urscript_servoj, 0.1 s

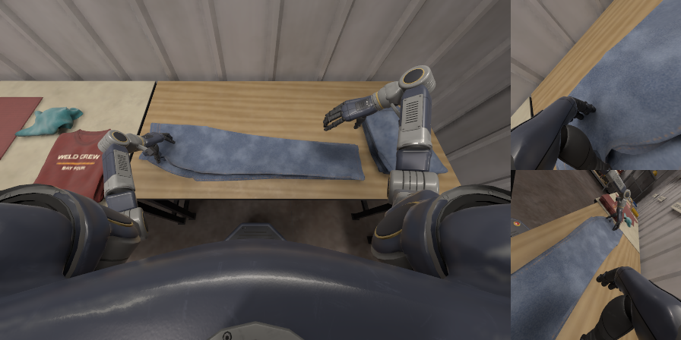R joints 49 53 -41 59 70 -102 -101, 521 -339 993, 15 0 -99, -3 100 -1, 96, tips 15 -12 123, 21 106 124, 4 106 126, -13 107 122, -28 104 102. L joints 63 32 -43 61 49 -63 -54, 501 425 840, -4 1 -100, -94 34 4, 96, tips 15 12 123, 21 -105 124, 4 -111 124, -12 -107 122, -27 -103 103. Torso joints 699. Base. Head 0 66. Camera 93 0 1537, 41 0 -91, 0 -100 0
servoj([0.8500, 0.9206, -0.7138, 1.0223, 1.2290, -1.7755, -1.7602]) # right
rq_move(0) # right
set_thumb([0.015, -0.012, 0.123]) # right
set_index([0.021, 0.106, 0.124]) # right
set_middle([0.004, 0.106, 0.126]) # right
set_ring([-0.013, 0.107, 0.122]) # right
set_little([-0.028, 0.104, 0.102]) # right
servoj([1.1042, 0.5535, -0.7472, 1.0618, 0.8521, -1.0959, -0.9500]) # left
rq_move(0) # left
set_thumb([0.015, 0.012, 0.123]) # left
set_index([0.021, -0.105, 0.124]) # left
set_middle([0.004, -0.111, 0.124]) # left
set_ring([-0.012, -0.107, 0.122]) # left
set_little([-0.027, -0.103, 0.103]) # left
set_torso([0.699])
set_base([0.000, 0.000, 0.0000])
set_head([0.0015, 1.1499])

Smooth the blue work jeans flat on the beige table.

set_thumb([0.016, -0.012, 0.123]) # right
set_index([0.021, 0.105, 0.124]) # right
servoj([1.1044, 0.5557, -0.7489, 1.0581, 0.8465, -1.1019, -0.9467]) # left
set_thumb([0.015, 0.013, 0.124]) # left
set_index([0.021, -0.104, 0.125]) # left
set_middle([0.004, -0.103, 0.125]) # left
set_little([-0.028, -0.105, 0.102]) # left
set_base([0.000, 0.000, 0.0004])
